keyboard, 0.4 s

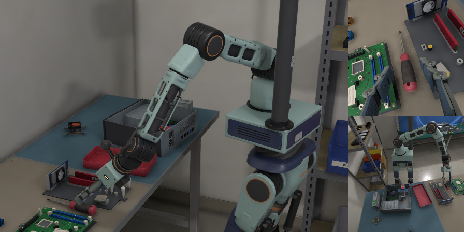R -268 875 1476, -63 71 32, 46 1 89, 58. Base. Camera 945, 0 38 92, 100 0 0

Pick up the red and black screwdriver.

> a3 f5 w1 x16
